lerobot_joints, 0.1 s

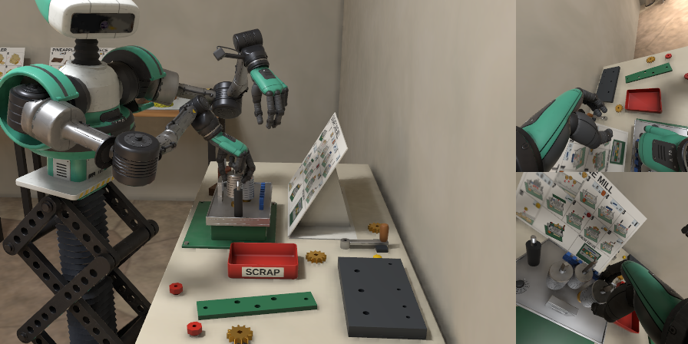R joints 80 11 -84 111 40 -90 79, 395 130 166, -1 1 -100, 95 30 -1, 37, tips 14 20 124, 23 74 126, 6 72 126, -10 43 56, -22 42 51. L joints 70 39 -36 113 67 -96 20, 489 117 335, 0 0 -100, -82 57 0, 33, tips 15 -23 125, 23 -71 125, 6 -71 125, -10 -40 66, -21 -39 60. Torso joints 263. Base. Camera 961 -1244 692, -32 89 -33, 94 34 0
{"right_j1.pos": 79.7, "right_j2.pos": 10.5, "right_j3.pos": -84.4, "right_j4.pos": 110.8, "right_j5.pos": 39.9, "right_j6.pos": -90.3, "right_j7.pos": 78.7, "right_grip.pos": 39, "right_thumb_x.pos": 14.1, "right_thumb_y.pos": 20.5, "right_thumb_z.pos": 124.3, "right_index_x.pos": 23.4, "right_index_y.pos": 73.7, "right_index_z.pos": 125.5, "right_middle_x.pos": 6.4, "right_middle_y.pos": 72.0, "right_middle_z.pos": 125.5, "right_ring_x.pos": -9.8, "right_ring_y.pos": 43.0, "right_ring_z.pos": 56.1, "right_little_x.pos": -22.1, "right_little_y.pos": 42.1, "right_little_z.pos": 51.1, "left_j1.pos": 69.7, "left_j2.pos": 39.5, "left_j3.pos": -35.7, "left_j4.pos": 112.8, "left_j5.pos": 67.4, "left_j6.pos": -96.3, "left_j7.pos": 19.6, "left_grip.pos": 34, "left_thumb_x.pos": 15.3, "left_thumb_y.pos": -22.9, "left_thumb_z.pos": 124.5, "left_index_x.pos": 23.3, "left_index_y.pos": -70.5, "left_index_z.pos": 125.0, "left_middle_x.pos": 6.5, "left_middle_y.pos": -70.5, "left_middle_z.pos": 125.4, "left_ring_x.pos": -9.8, "left_ring_y.pos": -40.4, "left_ring_z.pos": 66.0, "left_little_x.pos": -21.2, "left_little_y.pos": -39.0, "left_little_z.pos": 59.6, "t1.pos": 263.5, "forward.pos": 0.0, "left.pos": 0.0, "turn_left.pos": 0.0}

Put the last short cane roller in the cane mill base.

{"right_j1.pos": 79.9, "right_j2.pos": 10.5, "right_j3.pos": -84.1, "right_j4.pos": 111.0, "right_j5.pos": 40.2, "right_j6.pos": -90.6, "right_j7.pos": 78.7, "right_grip.pos": 23, "right_thumb_x.pos": 16.8, "right_thumb_y.pos": 49.4, "right_thumb_z.pos": 115.4, "right_index_x.pos": 21.3, "right_index_y.pos": 56.7, "right_index_z.pos": 121.4, "right_middle_x.pos": 6.4, "right_middle_y.pos": 58.4, "right_middle_z.pos": 121.1, "right_ring_x.pos": -9.8, "right_ring_y.pos": 43.2, "right_ring_z.pos": 56.1, "right_little_x.pos": -21.6, "right_little_y.pos": 41.2, "right_little_z.pos": 51.9, "left_j1.pos": 69.7, "left_j2.pos": 39.5, "left_j3.pos": -35.7, "left_j4.pos": 112.8, "left_j5.pos": 67.3, "left_j6.pos": -96.3, "left_j7.pos": 19.6, "left_grip.pos": 34, "left_thumb_x.pos": 15.4, "left_thumb_y.pos": -22.9, "left_thumb_z.pos": 124.5, "left_index_x.pos": 23.3, "left_index_y.pos": -70.6, "left_index_z.pos": 125.0, "left_middle_x.pos": 6.5, "left_middle_y.pos": -70.6, "left_middle_z.pos": 125.4, "left_ring_x.pos": -9.8, "left_ring_y.pos": -40.8, "left_ring_z.pos": 65.9, "left_little_x.pos": -21.4, "left_little_y.pos": -39.5, "left_little_z.pos": 59.2, "t1.pos": 263.9, "forward.pos": 0.0, "left.pos": 0.0, "turn_left.pos": 0.0}
